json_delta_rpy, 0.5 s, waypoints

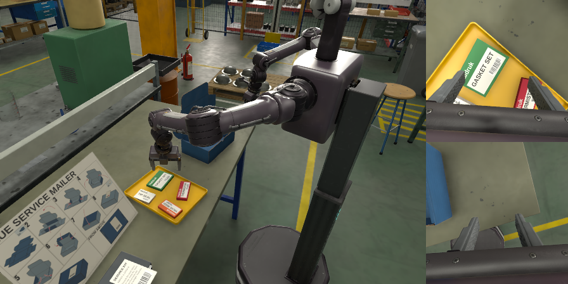R 460 -218 997, 22 1 -98, 5 -100 0, 56. L 494 379 950, 14 -18 -97, -78 -62 0, 99. Base. Camera -204 1014 1742, 48 -66 -58, -80 -60 3

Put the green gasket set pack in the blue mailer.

{"right": {"position": {"x": -0.2, "y": 0.1, "z": 0.4}, "rotation": {"roll": -0.1, "pitch": -0.1, "yaw": 0.3}}, "left": {"position": {"x": 30.6, "y": 16.2, "z": -20.4}, "rotation": {"roll": 0.0, "pitch": -0.3, "yaw": -25.5}}, "base": {"forward": 0.4, "left": -0.5, "turn_left": 0.0}}
